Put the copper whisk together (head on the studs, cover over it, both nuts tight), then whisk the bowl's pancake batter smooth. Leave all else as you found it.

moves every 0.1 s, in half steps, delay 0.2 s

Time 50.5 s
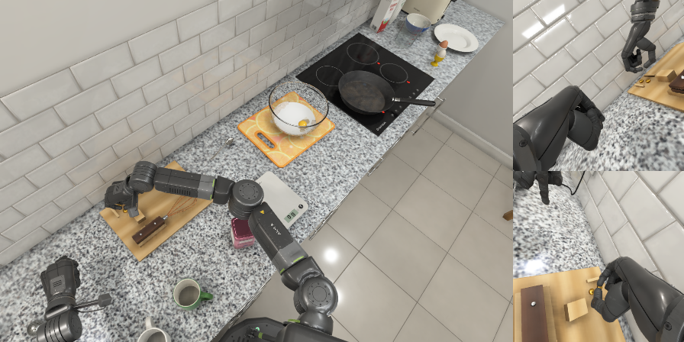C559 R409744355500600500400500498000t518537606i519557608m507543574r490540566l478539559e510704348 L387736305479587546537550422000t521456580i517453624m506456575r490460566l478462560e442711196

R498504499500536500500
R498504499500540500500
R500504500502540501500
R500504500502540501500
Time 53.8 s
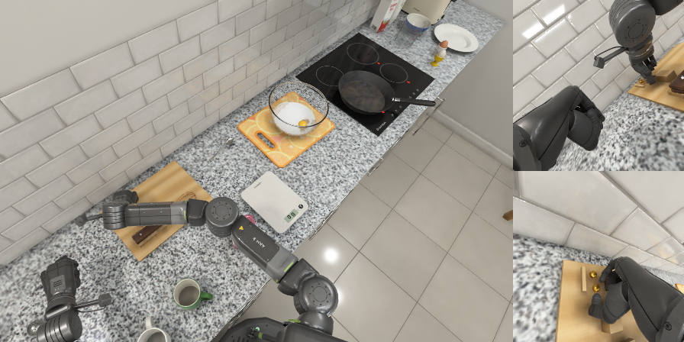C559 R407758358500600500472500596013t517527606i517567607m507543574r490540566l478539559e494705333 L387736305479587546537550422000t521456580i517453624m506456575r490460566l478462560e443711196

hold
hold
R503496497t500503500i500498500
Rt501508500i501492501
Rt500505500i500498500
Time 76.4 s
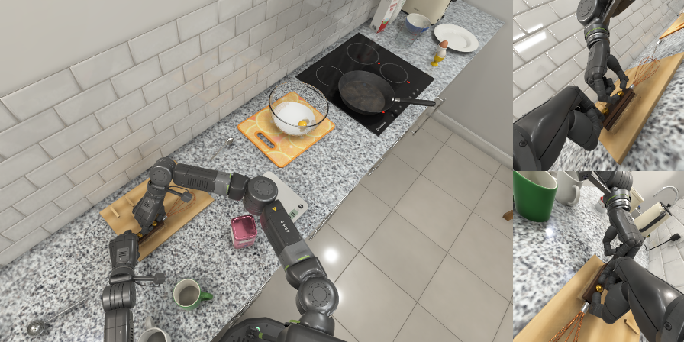C559 R436749344500600500446500416009t517529606i517565608m506543574r490540566l479539560e521707353 L423747329490586551517552416000t521456580i517453624m506456575r490460566l478462560e448717209

hold
hold
R498500499
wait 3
R500500500500504500500t500503500i500496500
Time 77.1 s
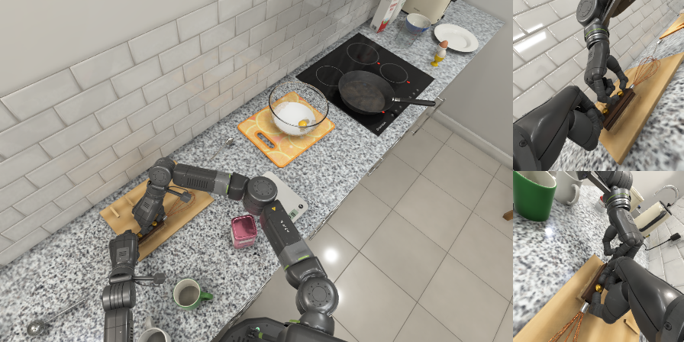C559 R435749344500600500446500416009t517529606i517565608m506543574r490540566l479539560e521707353 L423747329490586551517552416000t521456580i517453624m506456575r490460566l478462560e448716209

R500500500500508500500t500505500i501495500
R500500500500512500500i501495500 Li501506498
R500498500500518500500i501495500
R502498501501550498500t500499500i500499499
R502500501501584498500t501502498i501495497m500500499r500500499l500500499 Li501505498
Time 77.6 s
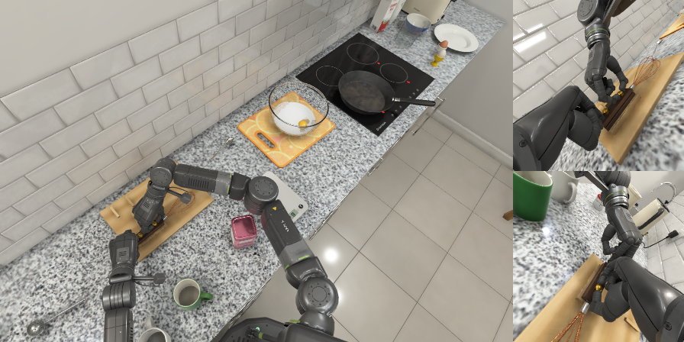C559 R435749344500600500441500419003t517533607i518561608m506543574r490540566l479539560e522707354 L423747329490586551517552416000t521456580i517452624m506456575r490460566l478462560e448716208

R504500501500600500500t501508495i501490494m500500497r500500497l501500497e574482525
R504500501499600502500t501512493i502487492
R504500501499596502500t501511494m500500497r500500497l501501497 Li501506497
R502500501500596500500t501512494i503485492m500500497r500500497
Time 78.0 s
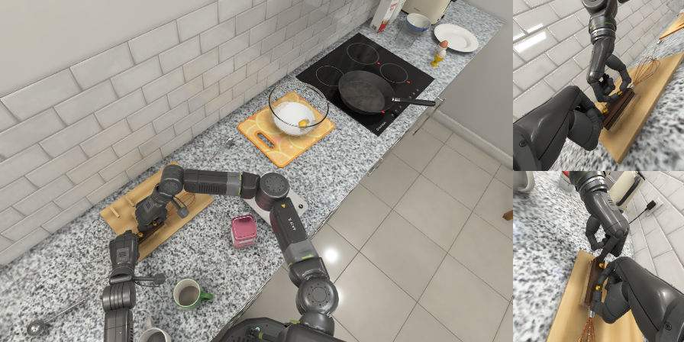C559 R435749344501600500409501459003t518534606i518560608m506543572r490540564l479539558e534705358 L423747329490586551517552416000t521456580i517452625m506456575r490460566l478462560e448716209

R502500501500596500500m500500497l500500498
R502500501500602500500m500500497r500500497l500500498 Li501505498
R503500499502608501500m500500497l500500498 Li501504498
R503500499503614499500m500500497r500501497l500501498
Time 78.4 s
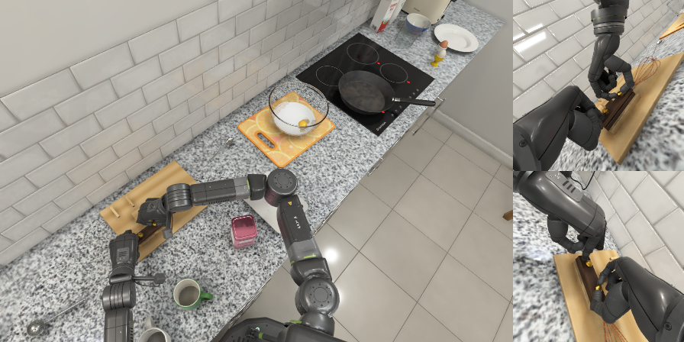C559 R436749344500600499402500522002t518534606i520560608m506543568r490540561l479540555e535703358 L423747329490586551517552416000t521456580i517452624m506456575r490460566l478462560e448716209

R503500499501618498500 Li501503498
R503500499501618498500m500501498l500501498 Li500503498
R503500499500616500500e407500456 Li500502499
R503500499503582499500t502513493m500501498r500501499
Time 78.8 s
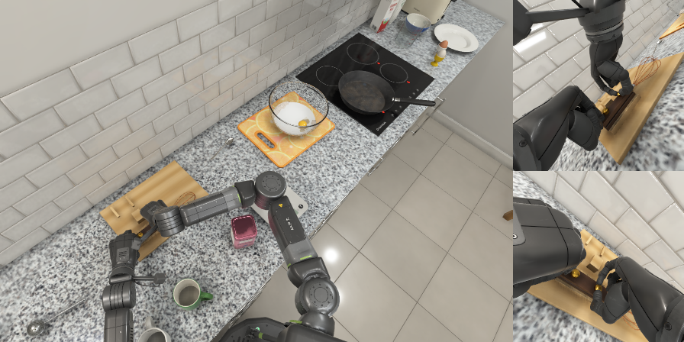C559 R436749344500600499444500583002t517534606i520559608m506543565r490541558l478541553e521704353 L423747329490586551517552416000t521456580i517452624m506456575r490460566l478462560e448716209

R503500499503542499500 Li500501499
Li500501499
Rr499501499l500501499 Li500500499
hold
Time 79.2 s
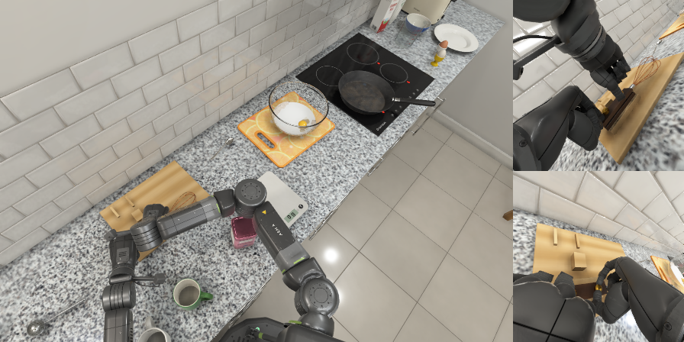C559 R436749344500600501488499599003t517534606i520559609m506545563r490541557l478541551e512704349 L423747329490586551517552416000t521456580i517452625m506456575r490460566l478462560e448717209

Rt501508496i500491495r500501500 Li500499500
R503500499498494499500t500501499i500498499r501500501l500499501
R502500501498476499500t500499500i500501500r501499501 Li500499500
R502500501498436499500t500498500i501502500r500499500
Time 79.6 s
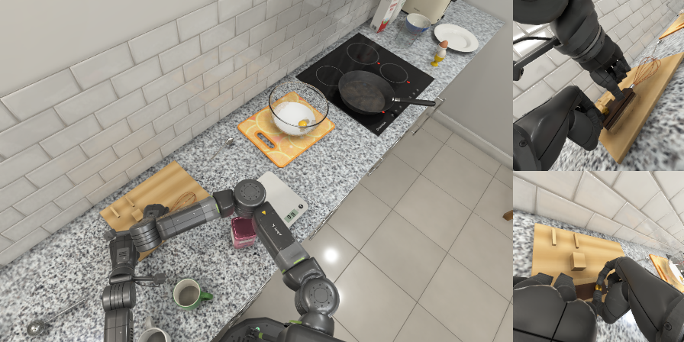C559 R436749344500600501488499599003t517534606i520559609m506545563r490542556l478542551e512704349 L423747329490586551517552416000t521456580i517451625m506456575r490460566l478462560e448717208

R501500503499400502500t499497501i500502500 Li500498500
R499500502499380502500t500497500i500503500e597498543
R497498501499380502500t500497500i500504500 Li499498500
R496496499499384502500i499503500m500499505r500499502l501499502
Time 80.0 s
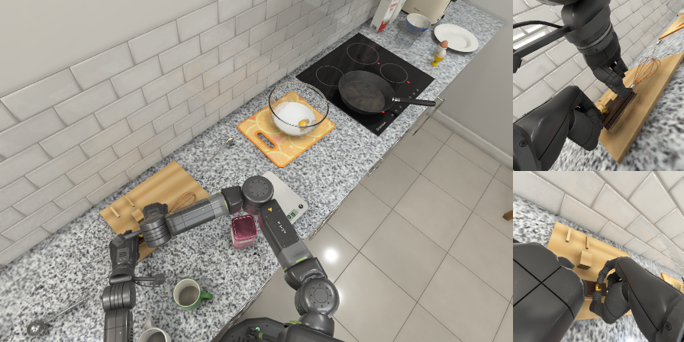C559 R436750344501600500446501584007t517531606i520562609m506545563r490541557l478541552e525704355 L423748329490586551517552416000t521456580i517451625m506456575r490460566l478462560e448717208

R496496501499390502500i498502499m500499506r500499506l501498503e558494516
R496498501499396502500m500500507l501499505 Li499498500
R496496501499402504500i498500499m500500506
R494496498499404504500i499500500m500500505r500500502l500500502
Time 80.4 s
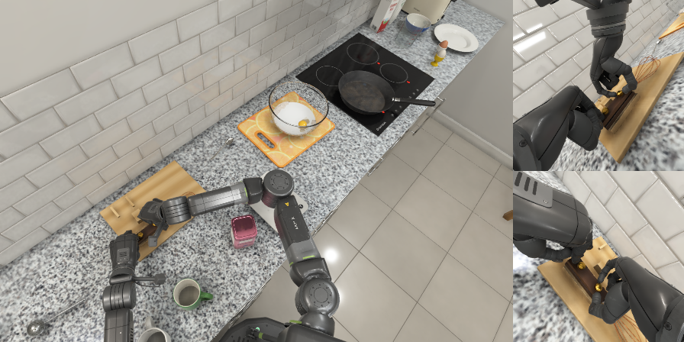C559 R436750344502600500403502526010t517529606i519565608m506544568r491540561l479539554e536703359 L423748329490586550517551416000t521456580i517450625m506456575r490460566l478462560e448716208

R494496500499406504500r500500502l500500502 Li499497500
R494496500499406502500
R496500499500400500500r500500502l500500502
R497500497500394500500m500500501r500500502
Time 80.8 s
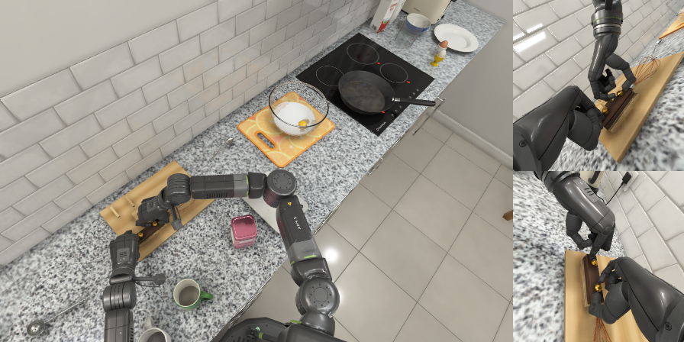C559 R436749344500600500407500463011t517529606i518565608m507544573r490540564l479539558e532706358 L423748329490586550517551416000t521456580i517450625m506456575r490460566l478462560e448717208

R495500496499414502500
R497498497499454502500 Li499497500
hold
hold
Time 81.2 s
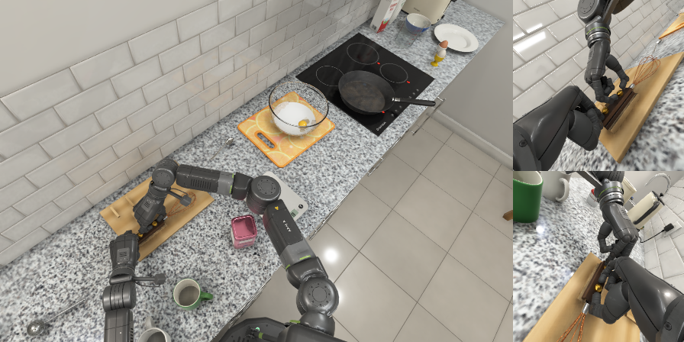C559 R435749344500600499444499417011t517529606i518565608m507544574r490540566l478539559e520708353 L423748329490586551517552416000t521456580i517450625m506456575r490460566l478462560e448717208

Li499497500
Li499497500
Li499496500
L501528498
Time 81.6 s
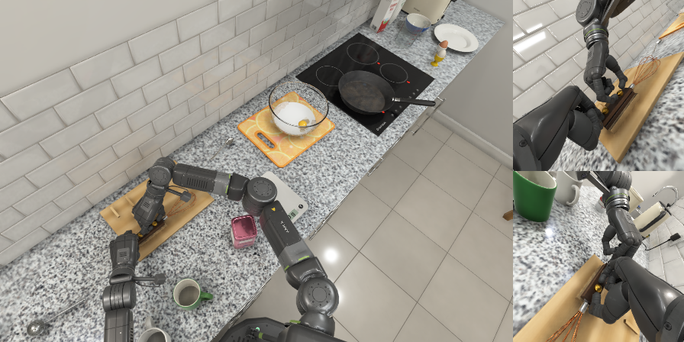C559 R435749344500600500446500416011t517529606i518565608m507544574r490540566l478539559e520708353 L423748329490586551517552416000t521456580i517449625m506456575r490460566l478462560e448717208

hold
R497500501
R497502501
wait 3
R500500500500504500500t500504500i500496500
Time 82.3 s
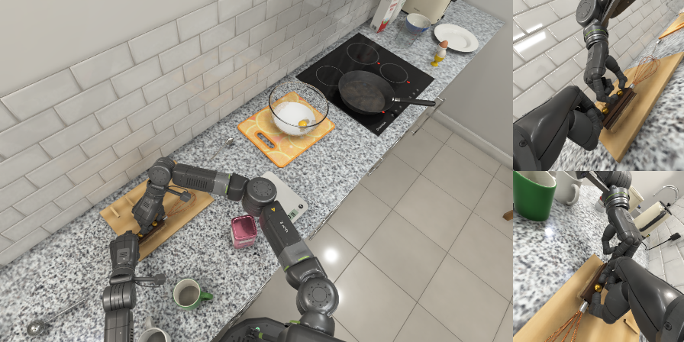C559 R435749344500600500446500416011t517529606i518565608m507544574r490540566l478539559e520708353 L423748329490586551517552416000t521456580i517449625m506456575r490460566l478462560e448717208

R503500499500508500500t500505500i500495500
R503500499500512500500i500495500
R501500498500520500500i501495500
R500500500500550500500t500501500i500500499
R501500503501584498500t500499500i500499499e569486526
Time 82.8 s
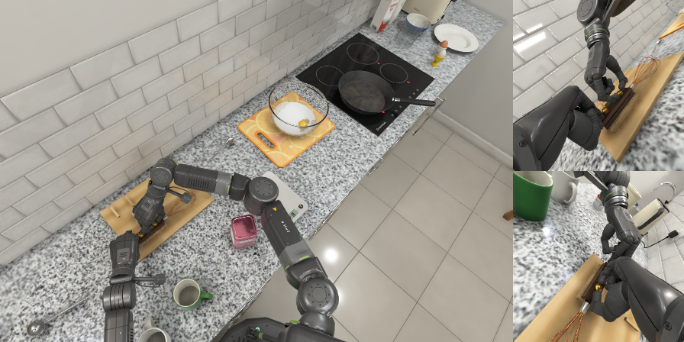C559 R435749344500600500441500419004t518533606i518561608m507544574r490540566l478539559e523708354 L423748329490586551517552416000t521456580i517449625m506456575r490460566l478462560e448717208

R501500503500600500500t501502498i501495498m500500499r500500499
R502498501499600502500t501507496i502489496m500500497r500500497l501500497
R502500501499596502500t502511494i503486493
R502500501500594500500m500500497r500500497
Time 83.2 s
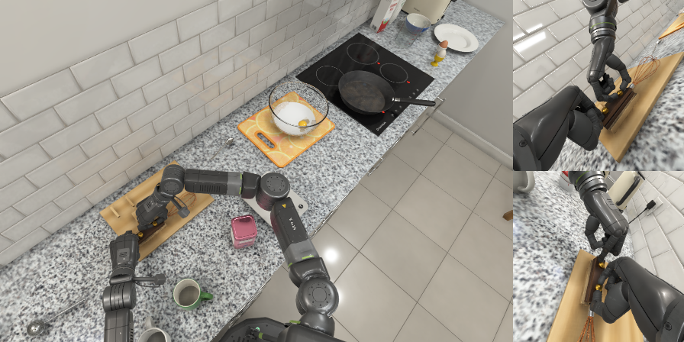C559 R436750344500600500408501460003t518534605i518560608m507544574r490540565l478539559e534705358 L423748329490586551517552416000t521456580i517449625m506456575r490460566l478462560e448717208

R502500501500596500500t501512494i501485491m500500497r500500497l501500498 Li500498500
R501502498500600500500m500500497l500500498
R501502498500608500500m500500497r499500497l500500498
R499502497501614498500m500500497l500500498
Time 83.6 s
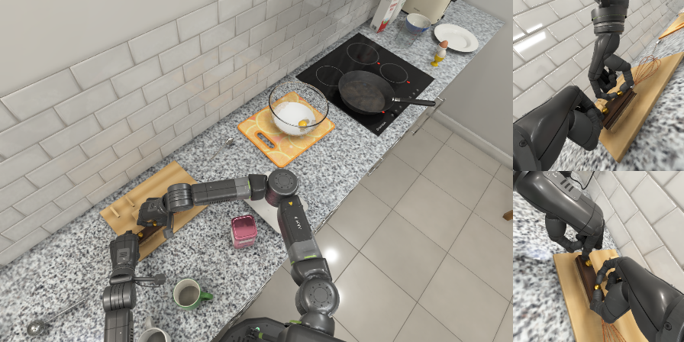C559 R436749344500600500402500522002t518535606i524559608m507544570r491540561l479539555e535704359 L423748329490586551517552416000t521456580i517449625m506456575r490460566l478462560e448717208

R499502497501616498500t504512494m500500497r500501497l500501498
R499502497501618498500e405500462
R499502497503616499500i496486491m500500497r500501498l500501498
R498500499503584497500
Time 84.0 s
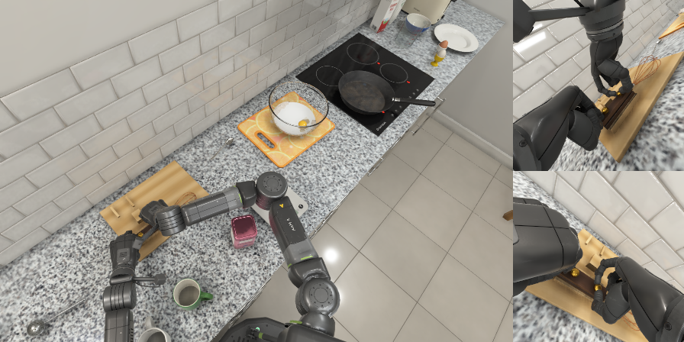C559 R436749344499600499443500582001t516535606i526558608m507544566r490540558l479540553e522704354 L423748329490586551517552416000t521456580i517449625m506456575r490460566l478462560e448717208

R500502500501542496500
R502502501501512498500t503513493i503486491m500501499r500501499l500501499
Rt502511494i503487492 Li499499500
Rt502513493i503486491r500502499
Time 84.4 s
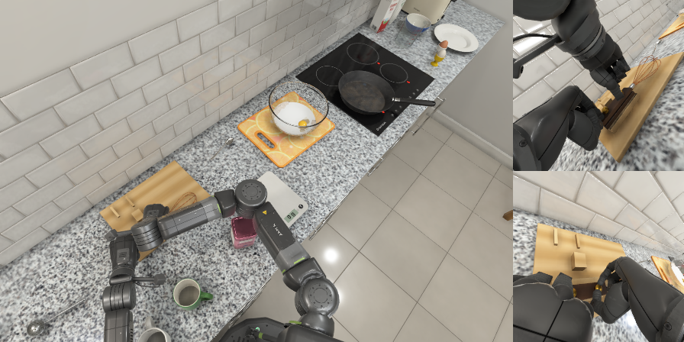C559 R436749344500600500487500599002t519534606i518559609m507544563r490541557l478541551e513705349 L423748329490586551517552416000t521456580i517449625m506456575r490460566l478462560e448717208

Rt500508496i501491495r500501500
R500500500500496500500t500501500i499498499r500499500
R499500502500478500500t500499500i499501500
R501502503498438499500t500498500i499502500
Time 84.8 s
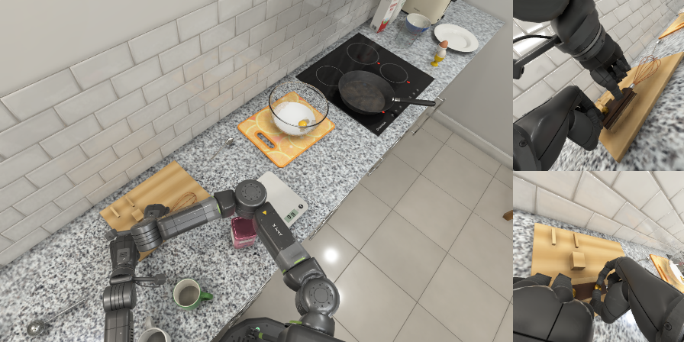C559 R436749344500600500487500599003t519534606i519559608m507545563r490543556l478542551e513705349 L423748329490586551517552416000t521456580i517449625m506456575r490460566l478462560e448717208

R499502502498402499500t500497500i499503500e582492540
R499500504500384500500t500497500i499503500
R497496501500380500500t499496501i499505500m500499504r500500503l500499501
R497498501499384502500t498498501i499503500m500498507r500499503l501498505
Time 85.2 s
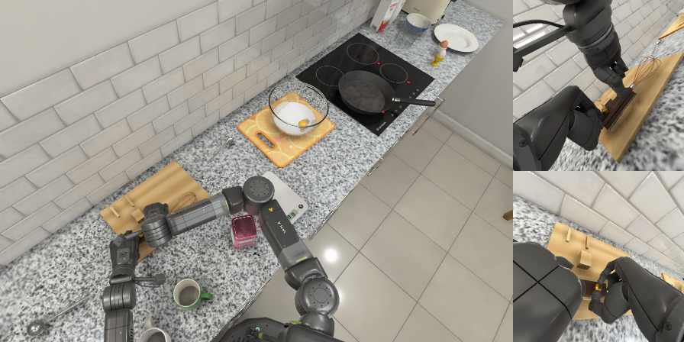C559 R437750344501600500446501584007t520531606i518562608m507545563r490541556l478542551e525704355 L423748329490586551517552416000t521456580i517449625m506456575r490460566l478462560e448717208

R496498501499390502500m500498507r500499507l500499504e560492517
R496498501499398502500t499500500i500500499m500500506l501498504
R494496500499402502500m500501504l500499504
R494496500497406501500m500501503r500500502l501499504
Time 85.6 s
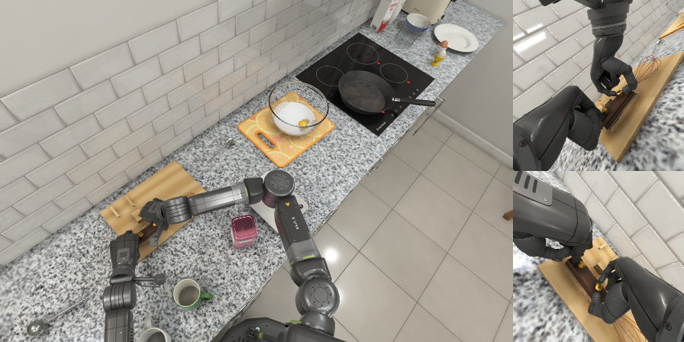C559 R437750344501600501403501525010t518529607i517565608m507542570r491540562l478540555e536703359 L423748329490586551517552416000t521456580i517449625m506456575r490460566l478462560e448717208

R496498501499408502500r500500502l500500503
R496498499499406502500
R494500498500400500500r499500501
R494500498500394500500
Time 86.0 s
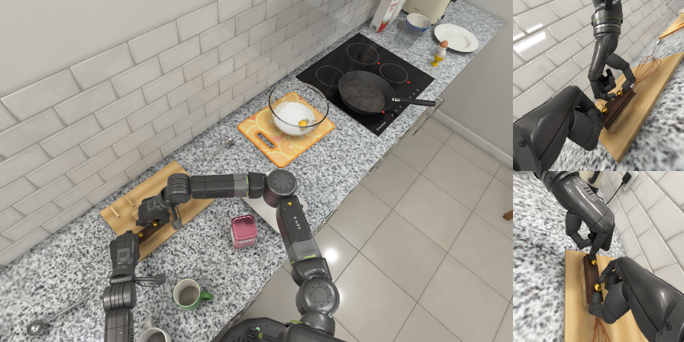C559 R436750345500600500407500463010t518529606i517565608m507543574r491540565l479539559e533706358 L423748329490586551517552416000t521456580i517449625m506456575r490460566l478462560e448717208

R495498496499416502500r500500501e427502473
R497500497499454502500 Li500499500
R500498500
hold
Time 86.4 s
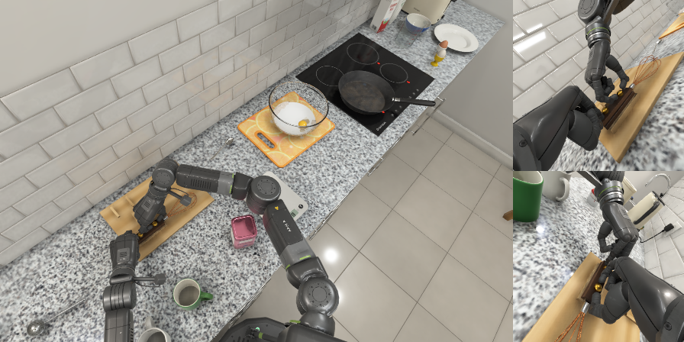C559 R435750344500600500444499417011t518529606i517565608m507544574r490540566l478539560e521707353 L423748329490586551517552416000t521456580i517449625m506456575r490460566l478462560e448717208

hold
hold
R499500497501506498500t500501500i500499500
R501500498500510500500t500505500i501495500
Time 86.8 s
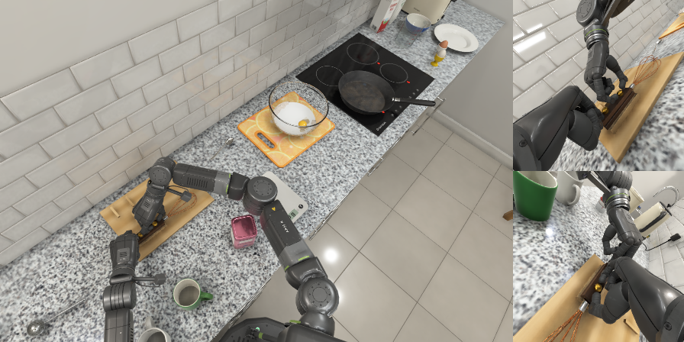C559 R435749344499600500446500416011t518529606i517565608m507544574r490540566l478539560e520707353 L423748329490586551517552416000t521456580i517449625m506456575r490460566l478462560e448717208

R501500498500512500500
R500500500500518500500i501495500
R500500500500550500500i499500500
R501500503500584500500t500501500
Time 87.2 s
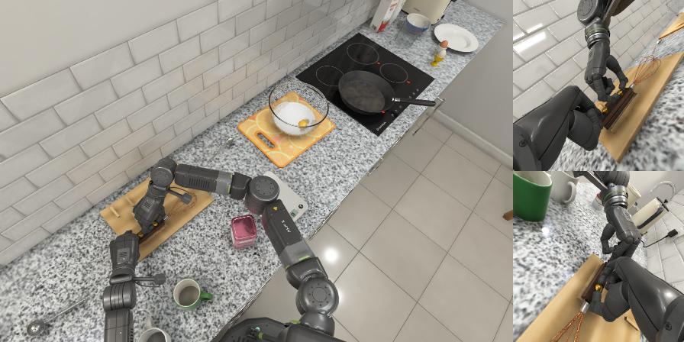C559 R435749344500600500439500420004t518533606i518561608m507544574r490540566l478539560e523707354 L423748329490586551517552416000t521456580i517449625m506456575r490460566l478462560e448717208

R502500501500600500500t500499499i500498499
R501498498500600500500t500504497i501492497m500500498r500500498l501501498e553476517
R501500498500596500500t501509495i502487494m500500497r500500497
R500500500500592500500t501511494i502487493m500500497r500500497l501500497
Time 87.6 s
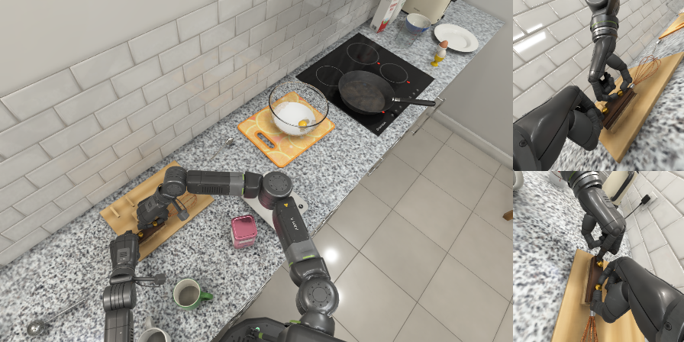C559 R436750344500600501405501468003t518534605i518560608m507544573r490540566l479539559e534705358 L423748329490586551517552416000t521456580i517449625m506456575r490460566l478462560e448717208

R500500500500592500500t502512494i503486493m500500497r500500497l500500497
R502500501500598500500m500500497r500500497
R502500501500608500500m500500497r500500497l500500498
R501500498500614500500m500500497r500500497l501501498
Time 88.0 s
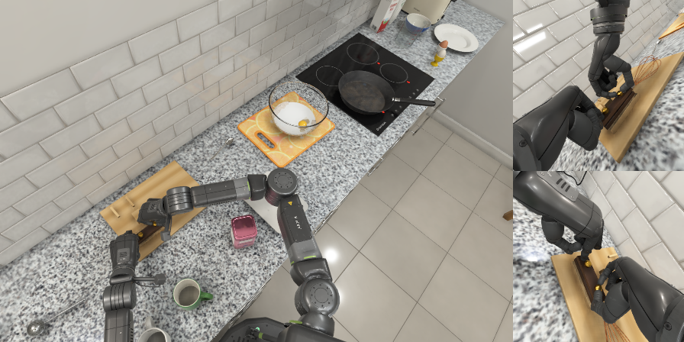C559 R436749344500600501404500528002t516535606i522559608m507544569r490540562l479540555e535702359 L423748329490586551517552416000t521456580i517449625m506456575r490460566l478462560e448717208

R499500496500618500500
R499500496500620500500t503512493m500500497r500501497l500501498
R499502497500618500500
R499500497501588498500e426500462
